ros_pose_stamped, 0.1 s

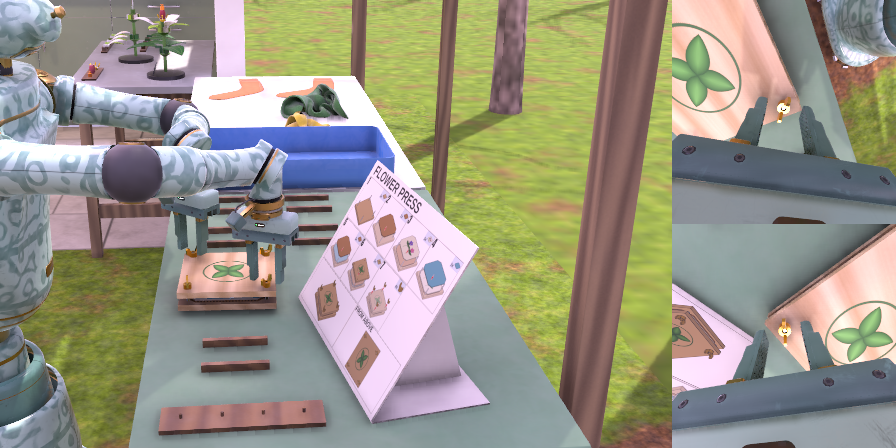R 586 -167 66, 1 0 -100, -91 41 -1, 40. L 442 -22 66, 0 0 -100, -78 62 0, 40. Base. Camera 562 -1607 735, 10 93 -37, 100 -10 2
right_pose: {position: {x: 0.5859, y: -0.1671, z: 0.0658}, orientation: {x: -0.543, y: 0.840, z: -0.005, w: 0.005}}
right_gripper: {position: 0.0399}
left_pose: {position: {x: 0.4423, y: -0.0218, z: 0.0659}, orientation: {x: -0.434, y: 0.901, z: 0.001, w: 0.001}}
left_gripper: {position: 0.0398}
base: {forward: 0.0000, left: 0.0000, turn_left: 0.000}

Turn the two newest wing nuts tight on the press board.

right_pose: {position: {x: 0.5851, y: -0.1675, z: 0.0652}, orientation: {x: -0.739, y: 0.674, z: -0.003, w: 0.006}}
left_pose: {position: {x: 0.4421, y: -0.0213, z: 0.0664}, orientation: {x: -0.652, y: 0.758, z: 0.002, w: 0.001}}
base: {forward: 0.0000, left: -0.0001, turn_left: 0.000}
